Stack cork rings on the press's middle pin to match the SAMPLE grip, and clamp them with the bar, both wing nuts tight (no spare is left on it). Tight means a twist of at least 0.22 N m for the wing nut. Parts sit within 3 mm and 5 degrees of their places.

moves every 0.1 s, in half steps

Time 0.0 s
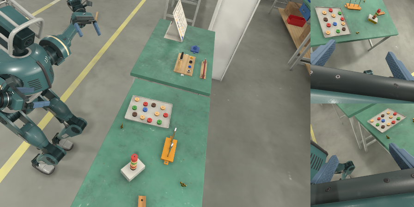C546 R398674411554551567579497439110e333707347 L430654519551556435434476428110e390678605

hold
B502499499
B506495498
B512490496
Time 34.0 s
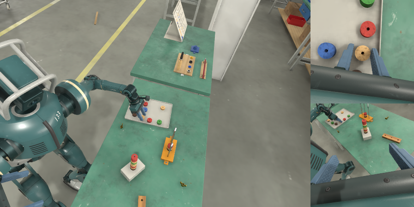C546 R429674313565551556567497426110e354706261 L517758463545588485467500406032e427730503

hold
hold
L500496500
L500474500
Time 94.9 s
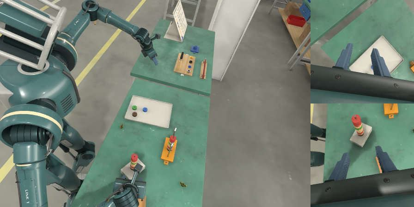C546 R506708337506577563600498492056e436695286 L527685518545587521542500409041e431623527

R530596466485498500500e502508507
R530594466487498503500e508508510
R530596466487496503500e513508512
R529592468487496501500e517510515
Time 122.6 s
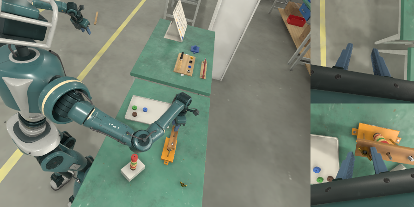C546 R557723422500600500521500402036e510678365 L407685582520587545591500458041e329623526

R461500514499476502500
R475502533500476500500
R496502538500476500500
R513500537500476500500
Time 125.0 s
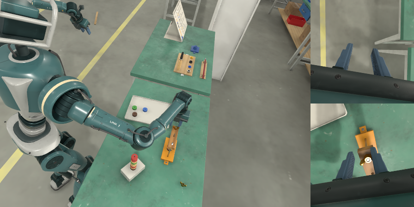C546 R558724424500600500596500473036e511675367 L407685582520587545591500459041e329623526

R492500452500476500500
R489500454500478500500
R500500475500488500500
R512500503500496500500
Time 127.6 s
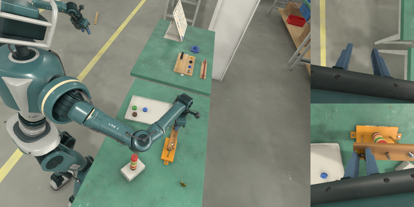C546 R560724420500600500493500400015e509678365 L407685582520587545591500459041e329623526

R500500500499598502500e495516511
R500500500499562502500
R500500500500524500500
hold
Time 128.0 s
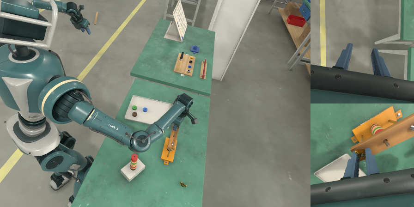C546 R560724420500600500451500413015e509680367 L407685582520587545591500459041e329623526

hold
R500500500500504500527
hold
hold
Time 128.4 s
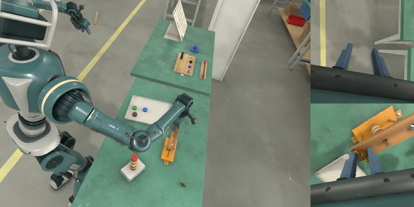C546 R560724420500600500449500414029e509680367 L407685582520587545591500459041e329623526

hold
hold
hold
R500496500
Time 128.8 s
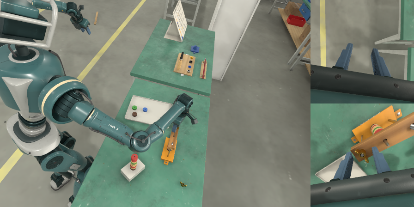C546 R560724420500600500449500414042e509680367 L407685582520587545591500459041e329623526

R500478500
R503460497500500500494
R514464485
R529484468500502500500
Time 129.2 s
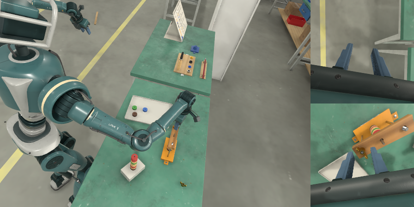C546 R562717418500600500449500414036e510678366 L407685582520587545591500459041e329623526

R542512451500504500500
R552534437500504500500
R546546427
R536548420500504500500
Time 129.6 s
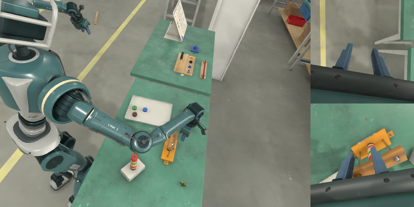C546 R571725404500600500447500415036e510676363 L407685582520587545591500459041e329623526

R523550415
R511550410501504498500
R499550411501504498500
R493548411500504500500
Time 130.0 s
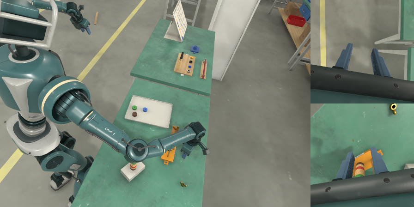C546 R573736385500600500444500417036e506676353 L407685582521587545591500458041e329623526

R491548411500504500500
R492548413500504500500e478498457
R492546415500504500500
R492544419500504500500
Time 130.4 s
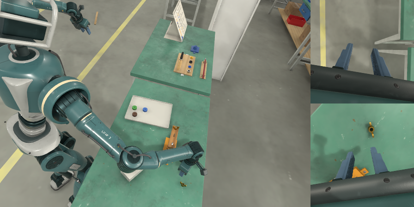C546 R570746366500600501442501419036e502675343 L407685582521587545591500458041e329623526

R495534434
R496524453498502499500
R497512479
R498504493
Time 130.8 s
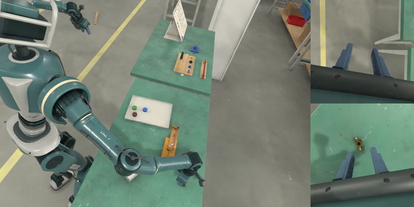C546 R570750358500600500441500420036e500674340 L407685582520587545591500459041e329623526

hold
hold
R510512501500494500493
R518522501500488500500
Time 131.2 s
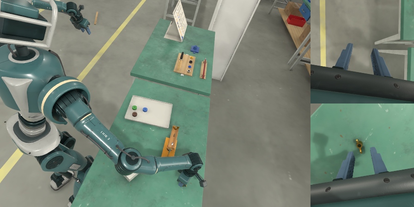C546 R571752357500600500443500418030e500675341 L407685582520587545591500459041e329623526

R516528502500490500500
R508530500500494500500
R502532499
R501530498
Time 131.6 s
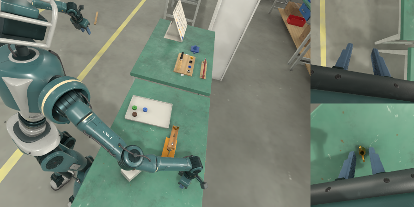C546 R572759357500600500446500416029e502680347 L407685582520587545591500459041e329623526

R500518500
hold
hold
R500500500500500500471
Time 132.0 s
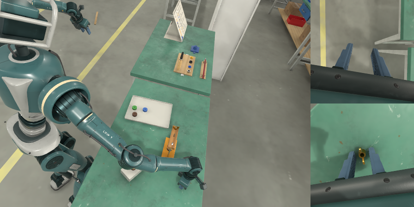C546 R572760357500600500446500416028e502681349 L407685582520587545591500459041e329623526

hold
hold
hold
R500496500
